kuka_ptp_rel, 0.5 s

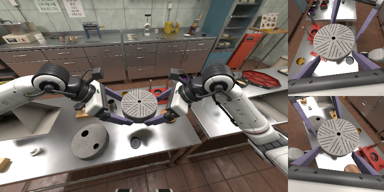R joints 46 33 -37 127 -111 92 1, 414 -41 199, 23 55 -80, 93 -38 0, 128. L joints 69 57 -64 128 -95 66 1, 413 84 202, 24 -55 -80, -92 -39 0, 128. Torso joints 336. Base. Head 0 45. Camera 153 0 547, 71 0 -71, 0 -100 0

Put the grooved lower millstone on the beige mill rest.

R: PTP_REL {A1 -0.04, A2 0.05, A3 0.04, A4 0.02, A5 0.03, A6 -0.03, A7 -0.03}
R: GRIP(125.0)
L: PTP_REL {A1 0.15, A2 -0.15, A3 0.00, A4 -0.12, A5 0.22, A6 0.26, A7 -0.22}
L: GRIP(125.0)
SET_base({forward 0.0, left 0.0, turn_left -1.27})
